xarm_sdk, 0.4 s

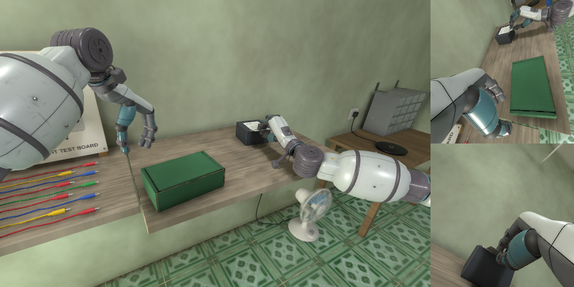R 931 -349 904, 90 -11 -43, 42 -5 90, 0, tips 22 49 153, 30 67 155, 6 68 154. L 856 155 978, -10 15 -98, -59 79 18, 50, tips 21 -23 153, 30 -93 155, 6 -93 154. Base. Camera 298 191 1250, 79 -40 -46, -44 -90 2
right.set_servo_cartesian([931.3, -349.3, 903.5, 115.3, -0.1, 82.8])
right.set_gripper_position(0)
right.move_thumb(21.5, 49.2, 153.1)
right.move_index(29.7, 67.4, 154.8)
right.move_middle(5.8, 67.9, 154.3)
left.set_servo_cartesian([855.7, 154.7, 978.1, 169.5, 0.3, -143.5])
left.set_gripper_position(356)
left.move_thumb(21.3, -22.8, 153.4)
left.move_index(30.1, -93.1, 154.7)
left.move_middle(5.8, -93.0, 154.3)
base.move(0.0, 0.0, 0.0)

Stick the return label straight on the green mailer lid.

right.set_servo_cartesian([924.8, -348.8, 940.2, 115.4, 0.0, 82.8])
right.move_thumb(23.6, 64.7, 146.8)
right.move_index(29.6, 54.2, 149.6)
right.move_middle(6.7, 60.8, 151.2)
left.set_servo_cartesian([855.3, 154.8, 978.5, 169.5, 0.3, -143.5])
left.set_gripper_position(355)
left.move_thumb(21.3, -22.3, 153.4)
left.move_index(30.1, -93.0, 154.7)
left.move_middle(5.8, -92.8, 154.3)
base.move(0.1, 0.0, 0.0)
